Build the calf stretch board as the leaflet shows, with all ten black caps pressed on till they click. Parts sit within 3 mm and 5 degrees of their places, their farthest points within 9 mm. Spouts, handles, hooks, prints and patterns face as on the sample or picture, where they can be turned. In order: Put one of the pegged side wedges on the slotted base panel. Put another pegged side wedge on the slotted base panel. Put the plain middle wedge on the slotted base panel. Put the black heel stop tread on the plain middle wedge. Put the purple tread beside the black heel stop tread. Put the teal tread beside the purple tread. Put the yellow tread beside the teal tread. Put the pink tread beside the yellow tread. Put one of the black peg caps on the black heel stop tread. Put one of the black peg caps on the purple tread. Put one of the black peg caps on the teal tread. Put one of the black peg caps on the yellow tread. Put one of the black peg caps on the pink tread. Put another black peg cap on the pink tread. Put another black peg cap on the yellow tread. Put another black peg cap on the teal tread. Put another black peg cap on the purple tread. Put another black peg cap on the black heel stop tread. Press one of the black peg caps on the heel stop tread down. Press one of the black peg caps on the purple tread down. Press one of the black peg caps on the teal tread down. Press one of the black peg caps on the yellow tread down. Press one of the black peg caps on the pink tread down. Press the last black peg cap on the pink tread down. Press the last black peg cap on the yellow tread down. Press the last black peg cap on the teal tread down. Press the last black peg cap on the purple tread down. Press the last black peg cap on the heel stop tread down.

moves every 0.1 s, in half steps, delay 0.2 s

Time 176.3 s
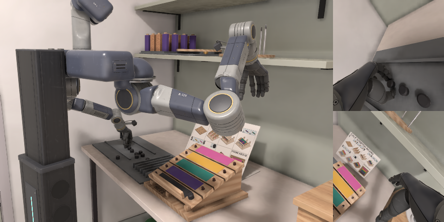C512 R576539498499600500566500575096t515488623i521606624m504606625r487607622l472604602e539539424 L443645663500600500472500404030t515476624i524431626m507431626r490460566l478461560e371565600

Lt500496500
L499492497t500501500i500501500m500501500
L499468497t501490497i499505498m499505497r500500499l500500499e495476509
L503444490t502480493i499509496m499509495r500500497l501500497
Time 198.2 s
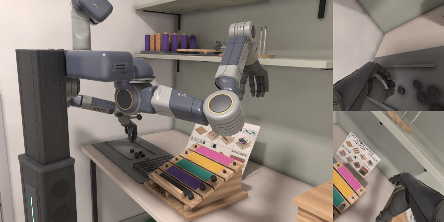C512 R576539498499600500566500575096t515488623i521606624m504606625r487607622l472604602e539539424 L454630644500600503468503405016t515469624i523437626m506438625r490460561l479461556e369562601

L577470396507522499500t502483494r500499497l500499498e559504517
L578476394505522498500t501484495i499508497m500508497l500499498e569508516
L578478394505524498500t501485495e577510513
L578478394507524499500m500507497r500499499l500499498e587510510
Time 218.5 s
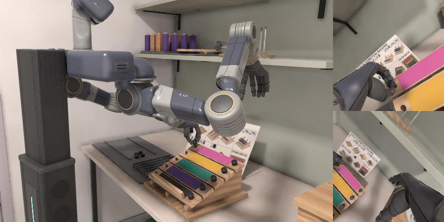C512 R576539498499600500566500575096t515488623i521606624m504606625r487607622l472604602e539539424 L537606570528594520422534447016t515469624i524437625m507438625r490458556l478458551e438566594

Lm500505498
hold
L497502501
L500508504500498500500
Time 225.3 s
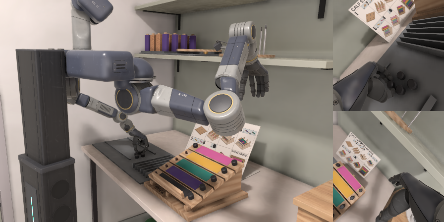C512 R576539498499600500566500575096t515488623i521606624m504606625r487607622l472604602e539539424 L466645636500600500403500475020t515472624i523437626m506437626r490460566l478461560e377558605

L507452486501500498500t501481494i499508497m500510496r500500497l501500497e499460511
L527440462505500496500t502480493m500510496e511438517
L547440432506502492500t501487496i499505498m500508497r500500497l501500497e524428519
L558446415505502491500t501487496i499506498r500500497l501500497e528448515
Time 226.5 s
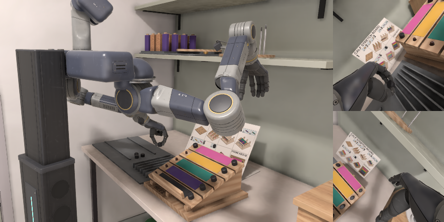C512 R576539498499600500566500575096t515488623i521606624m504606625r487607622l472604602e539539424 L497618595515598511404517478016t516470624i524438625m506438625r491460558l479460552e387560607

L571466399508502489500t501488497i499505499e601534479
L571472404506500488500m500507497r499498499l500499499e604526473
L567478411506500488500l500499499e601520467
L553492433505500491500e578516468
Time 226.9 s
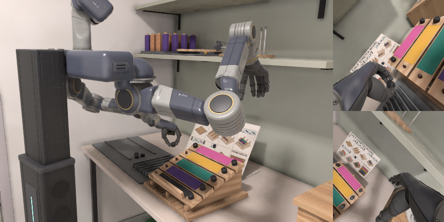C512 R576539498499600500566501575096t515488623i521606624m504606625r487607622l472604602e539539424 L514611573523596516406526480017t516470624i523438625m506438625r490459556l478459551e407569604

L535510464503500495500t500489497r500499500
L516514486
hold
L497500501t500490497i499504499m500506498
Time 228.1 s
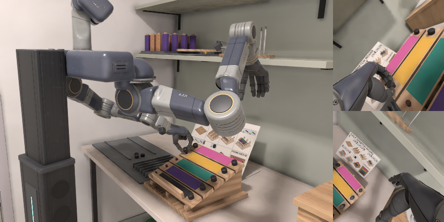C512 R576539498499600500566500575096t515488623i521606624m504606625r487607622l472604602e539539424 L526613562528594519407532481017t515470624i523438625m506438625r490457556l478458551e424574597

L501508503
hold
L497500501
Lt500488496i500505498m500507497
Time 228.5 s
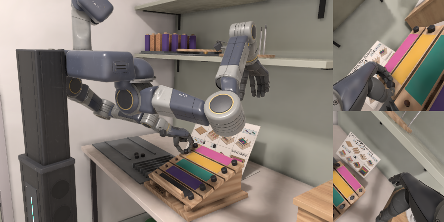C512 R576539498499600500566500575096t515488623i521606624m504606625r487607622l472604602e539539424 L526616563528594519407532481017t515470624i523438625m506438625r490457556l478458551e424575596

Lt500486496i499506498
Lt500489497i499505499m500506498
Lt500496499i499501499m500502499
L497502501t500501500i500499500m500499500
Lt500502500i500498500m500498500
L497500501t500503500i500497500m500497500
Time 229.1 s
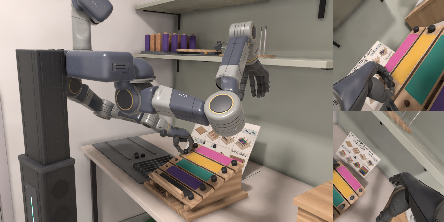C512 R576539498499600500566500575096t515488623i521606624m504606625r487607622l472604602e539539424 L526616563528594519407532481017t515470624i523438625m506438625r490457556l478458551e424575596

L498498499t500504500i500496500m500496500
L498496499t500505500i500494500m500494500r500501502l500502504
L496492498r500502506l500501503
L492488498r500501504l501502506
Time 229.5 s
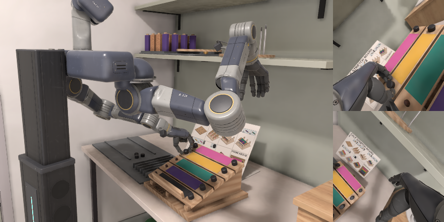C512 R576539498499600500566501575096t515488623i521606624m504606625r487607622l472604602e539539424 L527616563528594519407532481025t515474624i523434625m506434625r490457556l478458551e424575596

L482472500500498500500l501501503e500486509
L470458509499492502500r500500502l500500502e495480513
L445468541495476506500t500500501l500500502e472490515
L423486575493460510500r500500502e449502516
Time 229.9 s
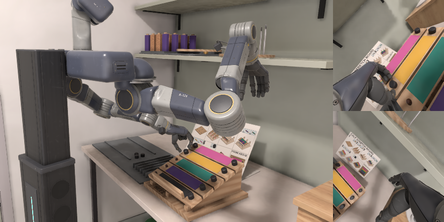C512 R576539498499600500566501575096t515488623i521606624m504606625r487607622l472604602e539539424 L524612563528594520407532479032t515477624i523430625m506430625r490459561l479461556e423574597

L411504596490452511500r500500502e434510513
L411516605487450511500r500500502l501500502e430514509
L412524608485450510500r500500502e428516503
L412528608485450508500e428514499
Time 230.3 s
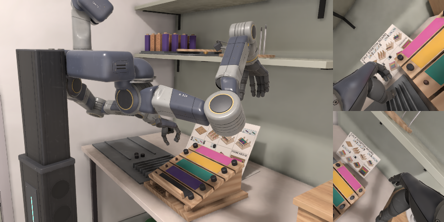C512 R576539498499600500566500575096t515488623i521606624m504606625r487607622l472604602e539539424 L508610580516597520416524451032t515477625i523430625m506430625r490459564l478461558e413574600

L412530608485450508500r500501501e431514493
L415534607486450506500r500501501e436514489
L417540603485450503500e443516484
L419550600485452503500e448516482
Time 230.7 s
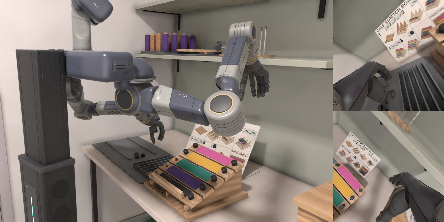C512 R576539498499600500566500575096t515488623i521606624m504606625r487607622l472604602e539539424 L489616603504599512439512421032t515477625i523430625m506430625r490459565l479461560e397577600

L430566587487460502500e459520479
L444578568491468500500e474524477
L467574537496482500500
L487558511
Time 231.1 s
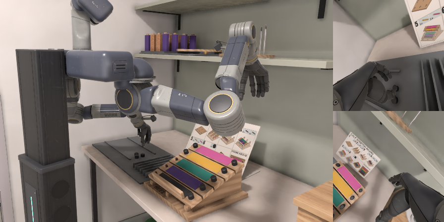C512 R576539498499600500566500575096t515488623i521606624m504606625r487607622l472604602e539539424 L473629623500600501468501405032t515477625i523430625m506430625r490460566l479461560e385581596

L498532499
hold
hold
hold
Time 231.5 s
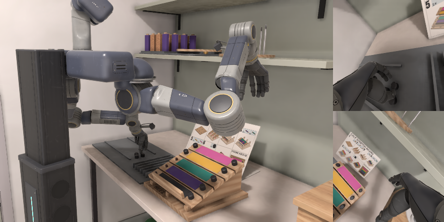C512 R576539498499600500566500575096t515488623i521606624m504606625r487607622l472604602e539539424 L470640626500600500473500404032t515477625i523430625m506430625r490460566l479461560e384585592

L498516499
L498532499500498500500
L498528499
L499516497
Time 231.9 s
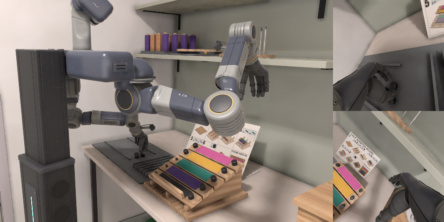C512 R576539498499600500566500575096t515488623i521606624m504606625r487607622l472604602e539539424 L470642626500600500473500404032t515477625i523430625m506430625r490460566l479461560e384586592

L498508499
hold
hold
hold
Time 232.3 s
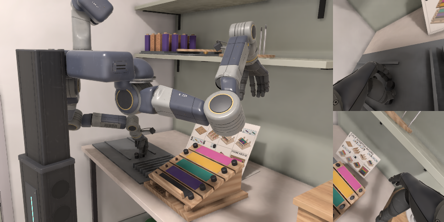C512 R576539498499600500566500575096t515488623i521606624m504606625r487607622l472604602e539539424 L470645626500600500474500404032t515477625i523430625m506430625r490460566l479461560e384588590

L498498499t500494500i500507500m501505500
L498496499i500509500
Lt500494500i500504500m500505500
L497500501t500495500i500504500m500505500
L497500501t500495498i500502499m500502499e500494504
L499494497t501488496i499506498m500505497r500500497l500500498
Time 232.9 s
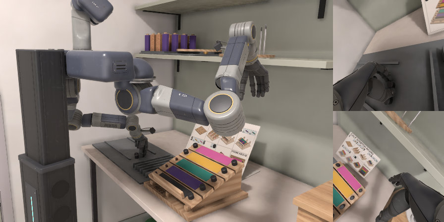C512 R576539498499600500566500575096t515488623i521606624m504606625r487607622l472604602e539539424 L470645626500600500474500404021t515471625i523437625m507435625r490460566l479461560e384588590

L504478488503506499500t501484495i499507498m499506497
L511460474503512499500i499507498r500500497l501500497
L527450444507522499500t501484495i499508498m500507498r500500497e507488513
L545450415512534499500m500508497l501499498e518488514
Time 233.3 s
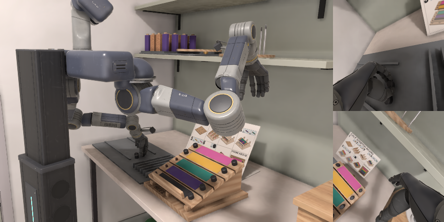C512 R576539498499600500566501575096t515488623i521606624m504606625r487607622l472604602e539539424 L471643625500600501472501404017t515469624i523438625m506436624r490460564l479461558e384587591

L555452400513542500500i499509497m500509497r500500497l500500498e527492514
L557452395514544498500t501484495i499510497r500500497l500500498e536492514
L557454392513544496500e543492513
L557456392513546496500i498508498m500508497r500499497l500499498e548490512
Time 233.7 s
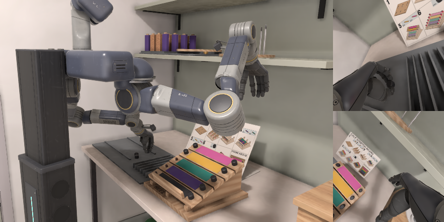C512 R576539498499600500566500575096t515488623i521606624m504606625r487607622l472604602e539539424 L480633609501600508451508413016t515468624i524438625m506436625r490460561l479460555e387585593

L555458391514546494500e555490511
L555460391513546493500t501485495l500499498e559490508
L557462392511546492500e563490504
L558462393510544489500t501486495m500507497r500499499e567490501
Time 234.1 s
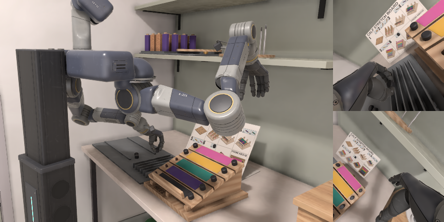C512 R576539498499600500566500575096t515488623i521606624m504606625r487607622l472604602e539539424 L493623586509598518425518436016t515468624i524438625m506437625r490459558l479460553e398582596

L556468398508542489500t501487496l500499499e564490498
L551476411508538489500i499507497r499499499e557490494
L539496439506528492500t501486496r499499499
L525514470503516495500
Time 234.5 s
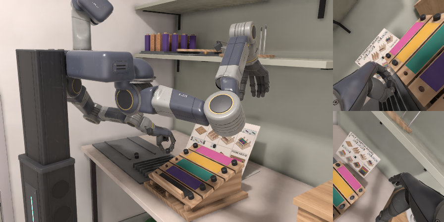C512 R576539498499600500566501575096t515488623i521606624m504606625r487607622l472604602e539539424 L506615563521595521410528466016t515469624i524438625m507437625r490458556l478459552e413580596

L512514490t502484495i499508498r500499500
L501504498498502499500t502483495
Lm499508497
hold
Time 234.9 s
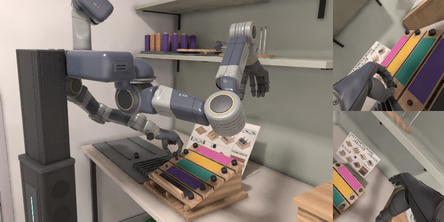C512 R576539498499600500566501575096t515488623i521606624m504606625r487607622l472604602e539539424 L513616554528594520407532480016t515469624i524438625m507437625r490458556l478458551e418580595

Lt501484495
Lt501485495m500507497
Lt501486496m500507498
Lt501487496
